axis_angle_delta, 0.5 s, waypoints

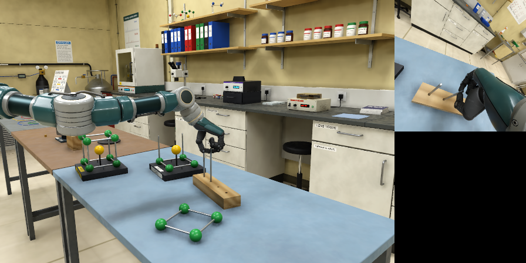R 701 -446 133, 0 0 -100, 94 -34 0, 0, tips 18 37 105, 19 54 107, 7 43 69, -10 40 61, -21 40 55. Base. Camera 102 -1274 421, 54 82 -20, 83 -55 -2

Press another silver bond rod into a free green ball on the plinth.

position: -2.4 1.9 4.9; thumb: 0.1 0.4 -0.2; index: 0.1 -0.4 -0.2; middle: 0.0 0.0 -0.5; ring: 0.0 0.1 -0.4; little: 0.0 0.1 -0.3
